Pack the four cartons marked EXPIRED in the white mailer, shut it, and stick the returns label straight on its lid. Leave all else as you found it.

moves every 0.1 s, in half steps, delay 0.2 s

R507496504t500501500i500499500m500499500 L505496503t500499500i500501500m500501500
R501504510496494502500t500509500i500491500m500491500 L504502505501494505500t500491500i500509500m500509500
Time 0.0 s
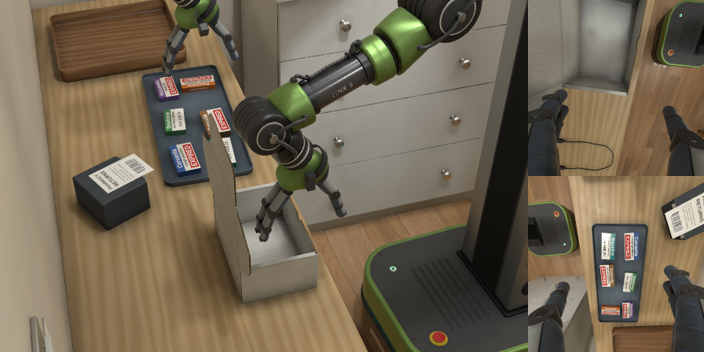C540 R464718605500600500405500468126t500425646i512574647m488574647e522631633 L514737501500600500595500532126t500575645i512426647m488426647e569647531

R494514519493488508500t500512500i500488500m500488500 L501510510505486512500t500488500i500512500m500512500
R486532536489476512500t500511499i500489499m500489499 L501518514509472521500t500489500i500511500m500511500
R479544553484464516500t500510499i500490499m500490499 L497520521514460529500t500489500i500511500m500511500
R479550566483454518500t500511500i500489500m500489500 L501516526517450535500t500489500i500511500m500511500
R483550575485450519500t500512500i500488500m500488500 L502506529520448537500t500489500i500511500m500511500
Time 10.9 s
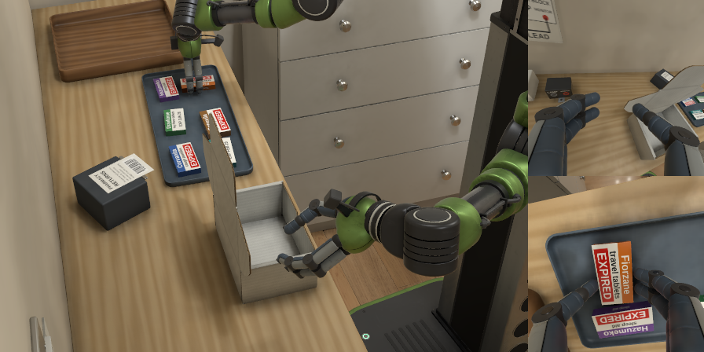C540 R451775674500600500519500402046t500469645i512531647m488531647e528688625 L508712461416553516508483598045t500532645i512470647m488470647e609699500

Rt500503499i500498499m500498499
R503492499t500508498i500495499m500494499
R503464495500502500500t500513497i500493498m500492498
R505434489500506500500t500511497
R512422465498524499500t500511497i500491498m500491498
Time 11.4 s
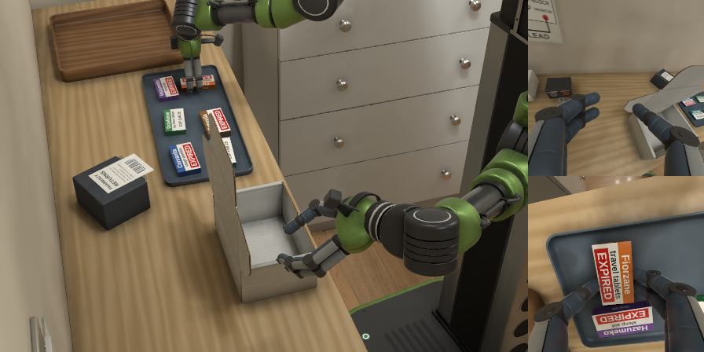C540 R451773674500600500518500402041t500471645i512529646m488530646e529688624 L508712461416553516508483598045t500532645i512470647m488470647e609699500

R519428438497542498500t500510498
R523444417495558497500
R522458408494566498500
R519468409493568503500
R515474411492568509500
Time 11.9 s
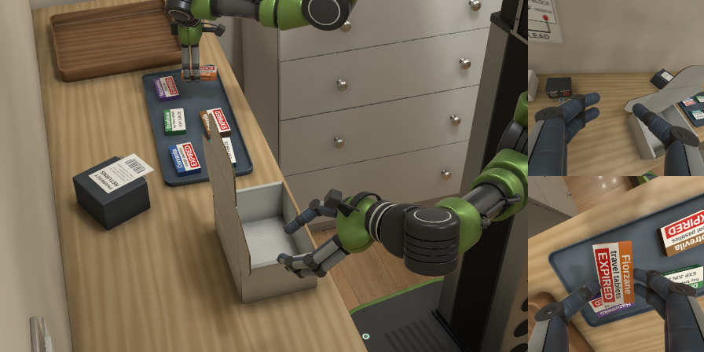C540 R454759661500600497488497401041t500472645i512529646m488530646e533691619 L508712461416553516508483598045t500532645i512470647m488470647e609699500

R510480415488568514500
R507484415488566518500
R509492414485564521500
R511496410484562523500
R514502405481562524500
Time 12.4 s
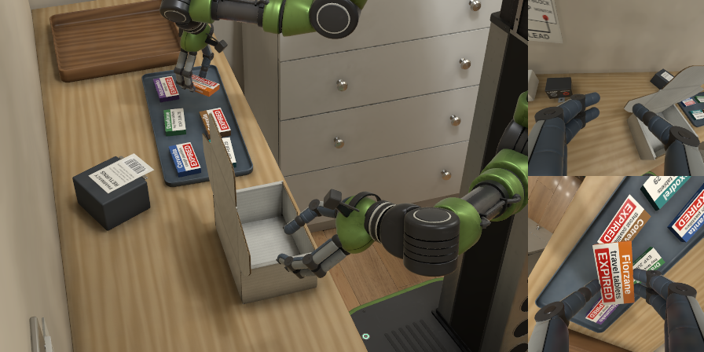C540 R456755642486599493442486420041t500472645i512529646m488530646e538693614 L508712461416553516508483598045t500532645i512470647m488470647e609699500

R518506400480562525500
R527510394479562524500
R534512390478562521500
R543510384476564517500
R548506380476564513500
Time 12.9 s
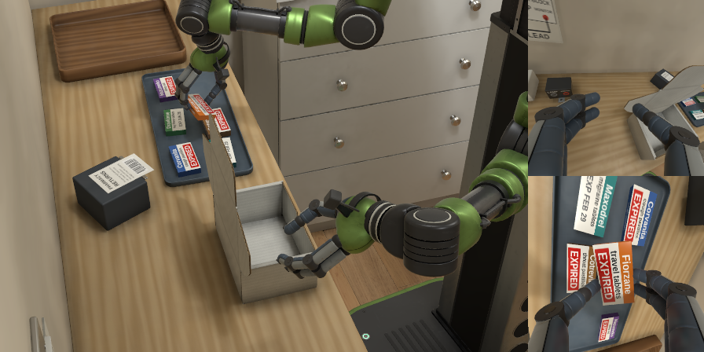C540 R461757617463592491416462462041t500472645i512529646m488530646e551697609 L508712461416553516508483598045t500532645i512470647m488470647e609699500

R556498380475564507500
R561490384476564503500
R566482387475564497500
R568474391476564493500
R567464396476564489500
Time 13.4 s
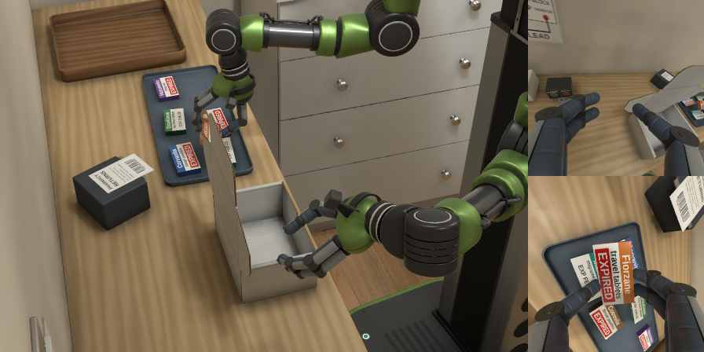C540 R471756594456589495411456508041t500472645i512529646m488530646e566699607 L508712460416553516508483598045t500532645i512470647m488470647e609699500

R565458399477564484500
R562454399476564481500
R562452397478562480500
R558454392479560478500
R551460387481560478500
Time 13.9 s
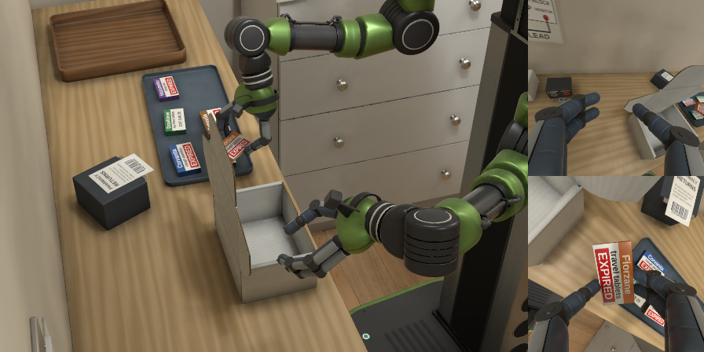C540 R486747572465594500422471555041t500472645i512529646m488530646e573699608 L508712460416553516508483598045t500532645i512470647m488470647e609699500

R544468380483558476500
R539476376484554477500
R534486373485550480500
R529496370488546482500
R528502368487544484500
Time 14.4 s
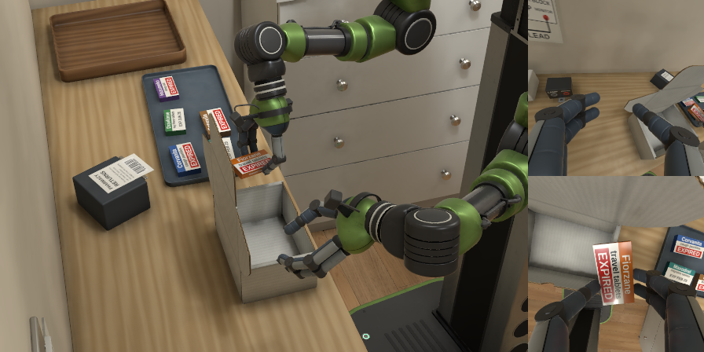C540 R496741546482598501449490586041t500472645i512529646m488530646e569699607 L508712460416553516508483598045t500532645i512470647m488470647e609699500

R523504375489540485500
R516504414492528490500
R506502456
hold
hold
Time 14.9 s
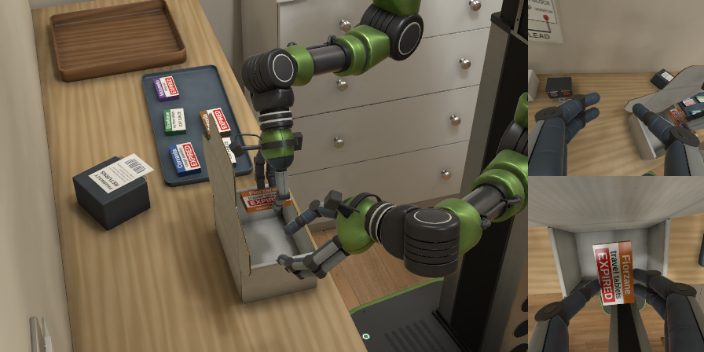C540 R501742523492600499472499596041t500472645i512529646m488530646e562699600 L508712460416553516508483598045t500532645i512470647m488470647e609699500

R500498500497500501500
hold
hold
R501498503
hold
R501520503
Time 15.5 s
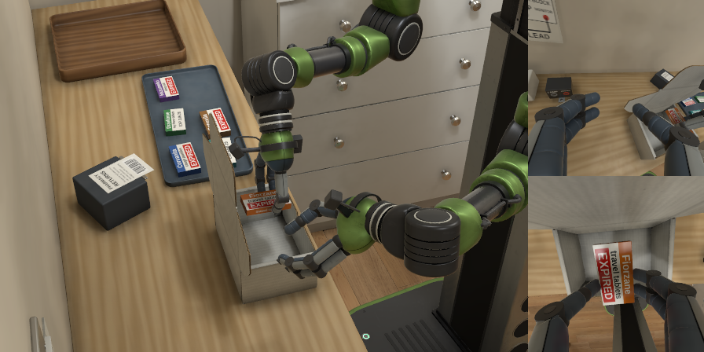C540 R501742523492600497472500596041t500472645i512529646m488530646e562699600 L508712460416553516508483598045t500532645i512470647m488470647e609699500

R502558501
R502592501
R502610501
R502612501
R503610502
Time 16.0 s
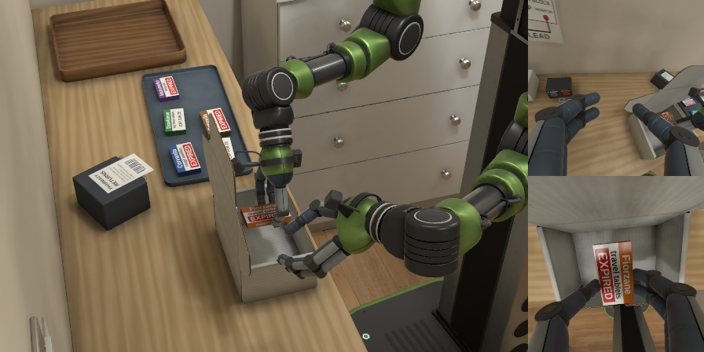C540 R501757523492600498472500596041t500472645i512529646m488530646e563699601 L508712460416553516508483598045t500532645i512470647m488470647e609699500

R502594504
R502568504
R501538503
R502516501
hold
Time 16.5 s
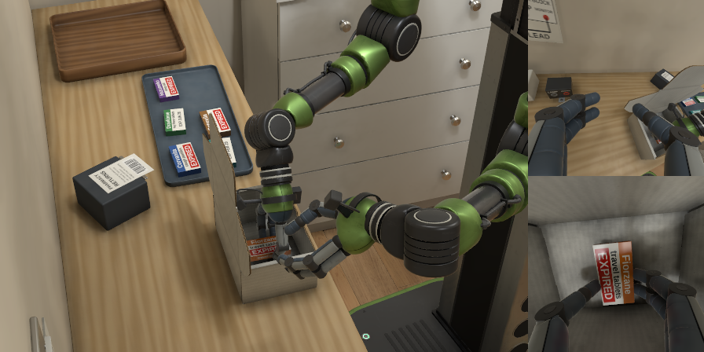C540 R501774523492600498472500596041t500472645i512529646m488530646e561698599 L508712460416553516508483598045t500532645i512470647m488470647e609699500

hold
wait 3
R499498502
hold
hold
hold
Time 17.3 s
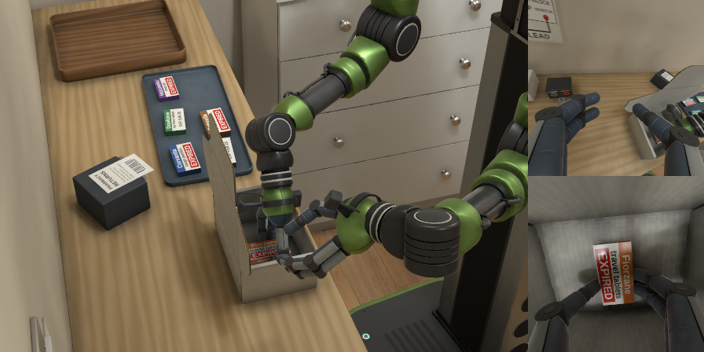C540 R501774523492600497472500596041t500472645i512529646m488530646e561698599 L508712460416553516508483598045t500532645i512470647m488470647e609699500

R501500503t500508498i500493498m500494499
R501502503t500503500i500498500m500498500
Rt500499500i500501500m500501500
Rt500498500i500502500m500502500
Rt500497500i500503500m500503500
R502492501t500496500i500504500m500505500
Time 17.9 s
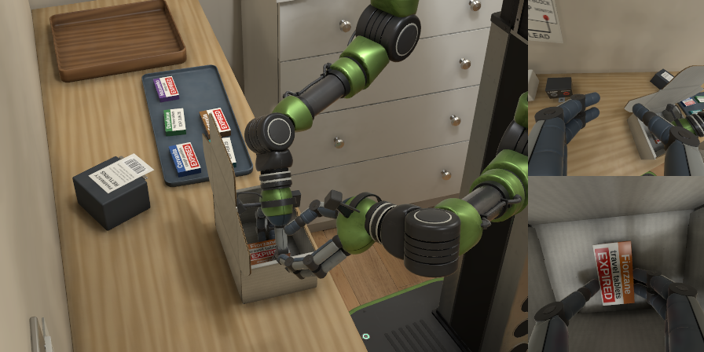C540 R500775523492600497472500596044t500469645i512531647m488531646e561698599 L508712460416553516508483598045t500532645i512470647m488470647e609699500

R502452501t500487500i500512500m500514500
R502408501t500484500i500515500m500516500
R502374508500504500500m500511500
R500370522500510500500
R494394561501530498500
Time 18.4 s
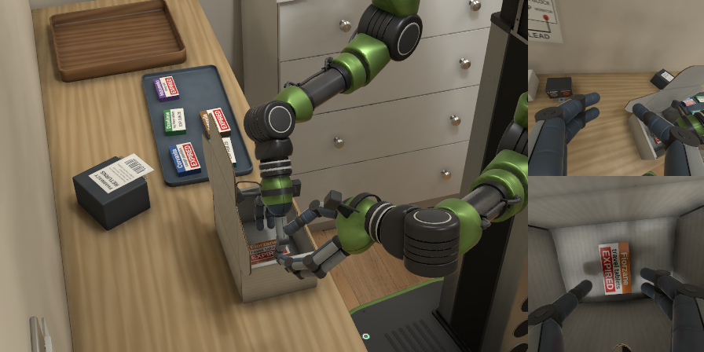C540 R500762523492600497473500596075t500454645i512545647m488546647e563699601 L508712460416553516508483598045t500532645i512470647m488470647e609699500

R486426605501552496500
R477458635499568494500
R471478645498574496500
R463492645498576496500
R458502641499578497500
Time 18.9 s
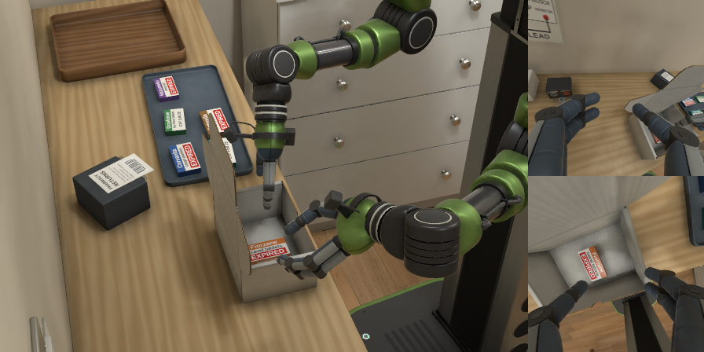C540 R497746544494600499509502600078t500452645i512547646m488547647e573699610 L508712460416552516508483598045t500532645i512470647m488470647e609699500

R445512637499578497500
R432522630499576497500
R415532619499576497500
R397540607501574498500
R385546593501570498500
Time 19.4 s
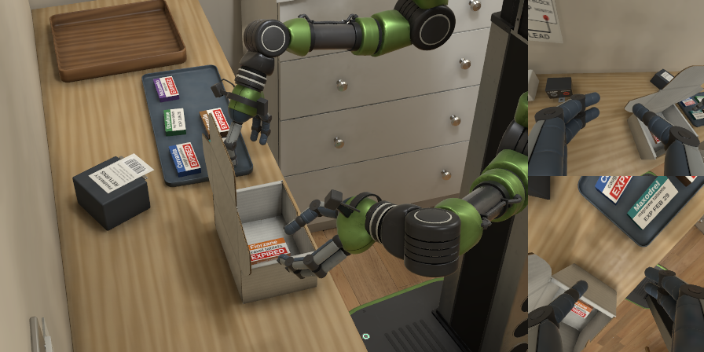C540 R484749573497600500562502578078t500452645i512547646m488547647e580698610 L508712460416553516508483598045t500532645i512470647m488470647e608699499

R376550582501566498500
R375552576499564497500
R379550570499560497500
R414536550501542498500
hold
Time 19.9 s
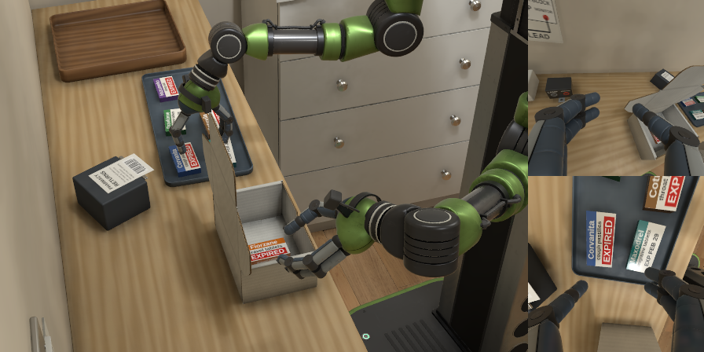C540 R458759591500600499592500539078t500452645i512547646m488547647e560699606 L508712460416553516508483598045t500532645i512470647m488470647e609699500

hold
hold
hold
hold
hold
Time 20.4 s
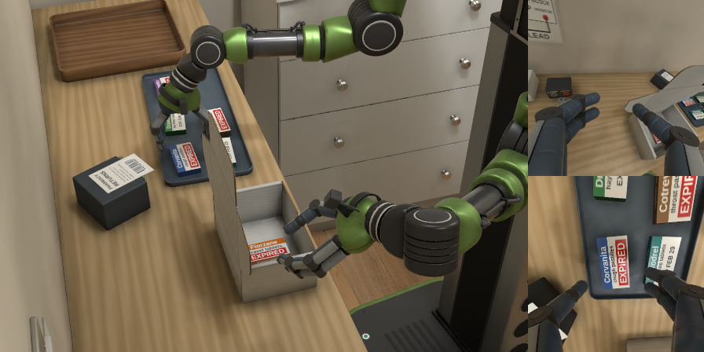C540 R453762594500600500595500530078t500452645i512547646m488547647e555698606 L508712461416553516508483598045t500532645i512470647m488470647e609699500

hold
R500500500
R500500500
hold
hold
hold
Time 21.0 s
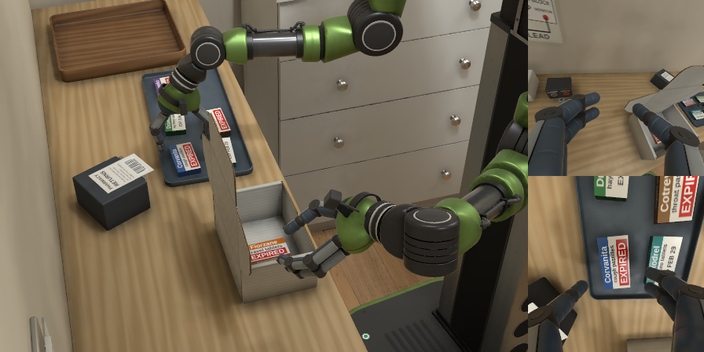C540 R452762594500600500595500530078t500452645i512547646m488547647e555698606 L508712460416553516508483598045t500532645i512470647m488470647e609699500

R502524501t500505500i500495500m500495500
R502548501
R502560501t500505500i500495500m500495500
R502554501t500505500i500495500m500495500
R502540501t500505500i500495500m500495500
R502526501t500505500i500495500m500495500
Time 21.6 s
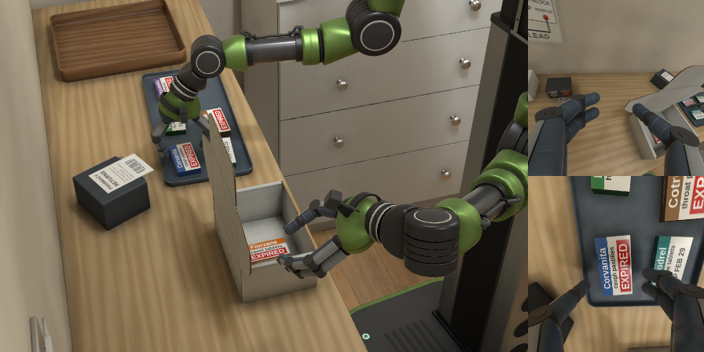C540 R452770594500600500595499530068t500457645i512543646m488542647e553698606 L508712460416553516508483598045t500532645i512470647m488470647e609699500

R502514501t500505500i500495500m500495500
Rt500505500i500495500m500495500
Rt500505500i500495500m500495500
Rt500505500i500495500m500495500
Rt500505500i500495500m500495500
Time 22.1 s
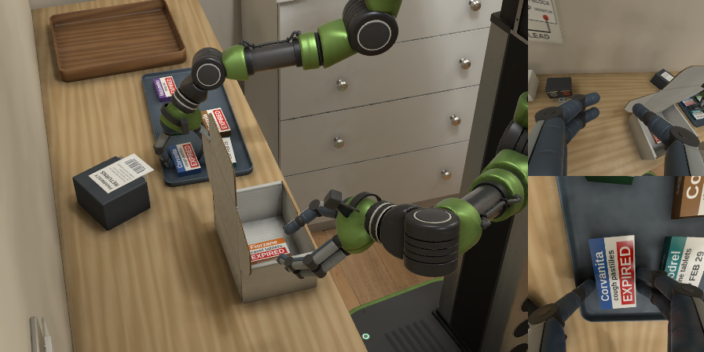C540 R452775594500600500595500530054t500464645i512535647m488535647e553698606 L508712460416553516508483598045t500532645i512470647m488470647e609699500

Rt500501500i500499500m500499500
Rt500504499i500497499m500497499
R503492499t500509498i500494499m500494499
R506464499500498500500t500512497i500492498m500491498
R511432495499496502500t500511498
R533414484499484502500i500491498m500490498
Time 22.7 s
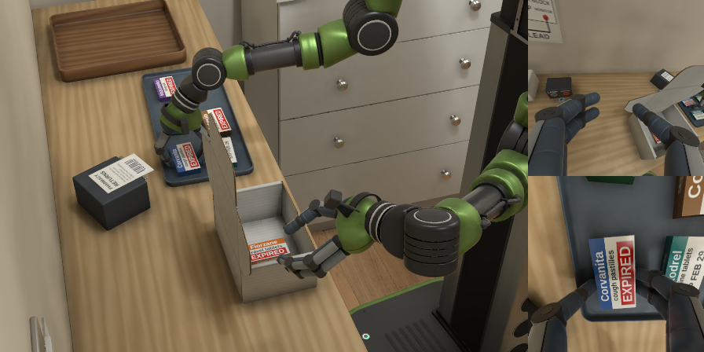C540 R452774594500600500595500530048t500468645i512532646m488532647e553698606 L508712460416553516508483598045t500532645i512470647m488470647e609699500

R559414470502472501500
R581424456502462501500i500491499
R591434449502458501500
R593442445501454503500
R592446444501454503500
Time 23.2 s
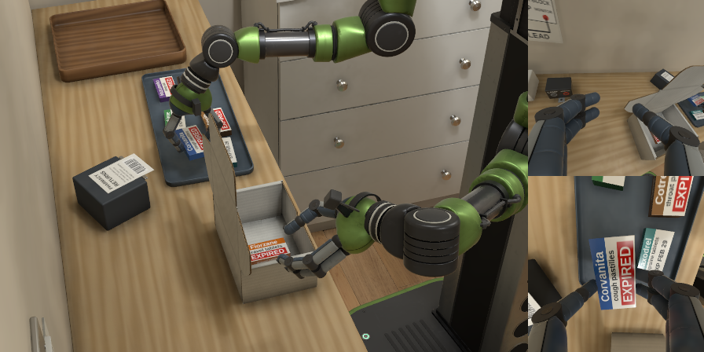C540 R463757588499600501589501546047t500468645i512532646m488532646e566699607 L508712461416553516508483598045t500532645i512470647m488470647e609699500

R586452443499454502500
R582456440500454500500
R576460439500452500500
R570464437502452501500
R562468431501454503500
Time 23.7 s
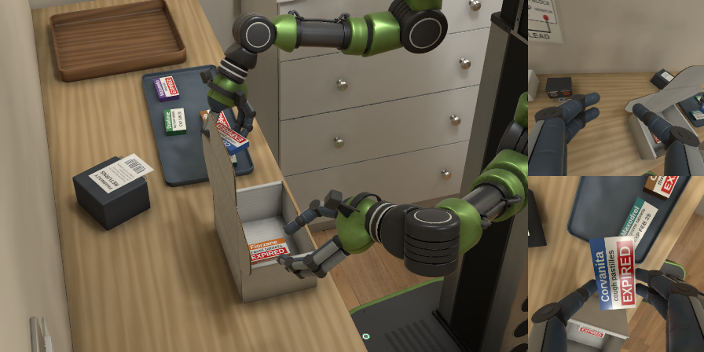C540 R482746575496600501568502574047t500468645i512532646m488532646e579698610 L508712460416553516508483598045t500532645i512470647m488470647e609699500

R554474428499454502500
R547478425499454502500
R541484424500454500500
R534490419502454501500
R528494417502454501500
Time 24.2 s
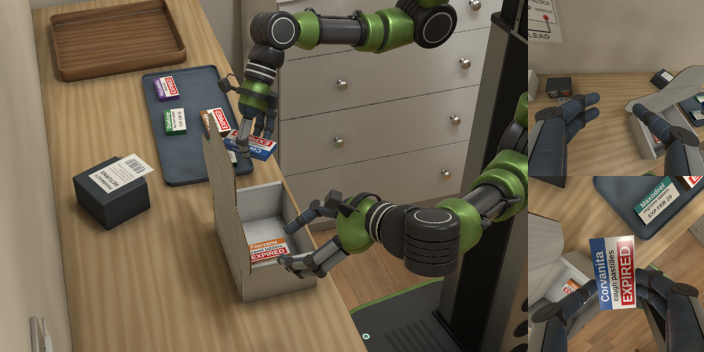C540 R494740560494600501538502593047t500468645i512532646m488532646e580698612 L508712460416553516508483598045t500532645i512470647m488470647e608699500

R523498417499454502500
R519502413499454502500
R515506411499454502500
R512508409501454503500
R508510408501454503500
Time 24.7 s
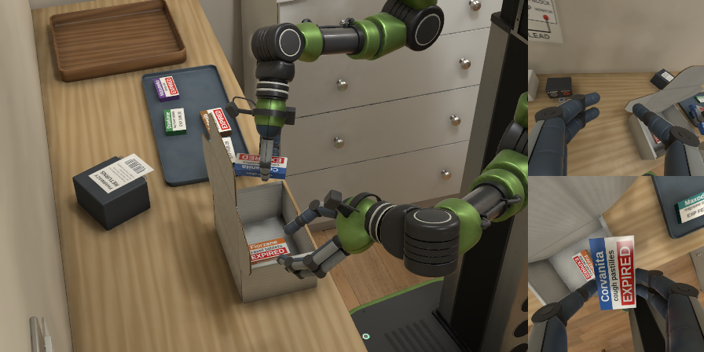C540 R499739541493600500503501600047t500468645i512532646m488532646e571699609 L508712460416553516508483598045t500532645i512470647m488470647e609699500

R507510412502456501500
R503506439500468500500
R503502471
hold
hold
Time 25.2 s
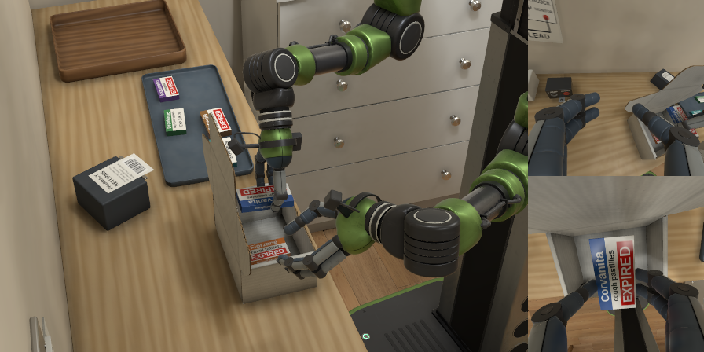C540 R500742523492600498472499596047t500468645i512532646m488532646e562698600 L508712460416553516508483598045t500532645i512470647m488470647e609699500

hold
hold
hold
hold
R501500503
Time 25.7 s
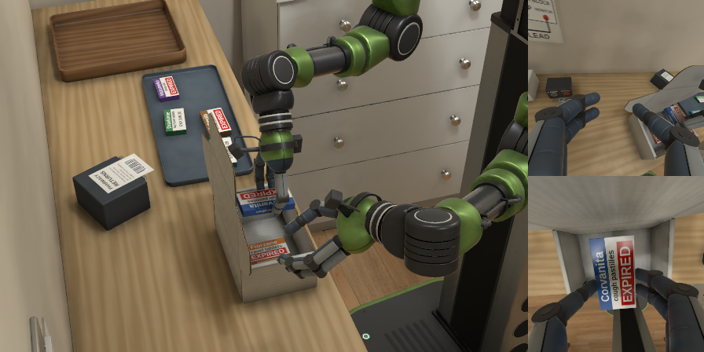C540 R501742523492600498472500596047t500468645i512532646m488532646e562698600 L508712460416553516508483598045t500532645i512470647m488470647e609699500

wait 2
R502534504
R501570503
R502598504
R501602503
R502600504
